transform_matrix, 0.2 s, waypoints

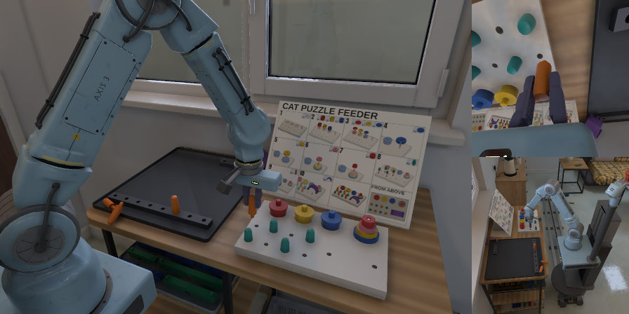R 427 -222 100, 0 0 -100, 0 100 0, 18. Base. Camera -156 -474 532, 81 39 -44, 42 -91 -3
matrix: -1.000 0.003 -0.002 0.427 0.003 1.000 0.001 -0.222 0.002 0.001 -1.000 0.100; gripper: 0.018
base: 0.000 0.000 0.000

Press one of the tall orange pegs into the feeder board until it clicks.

matrix: -1.000 0.005 0.001 0.428 0.005 1.000 -0.004 -0.231 -0.001 -0.004 -1.000 0.085; gripper: 0.000
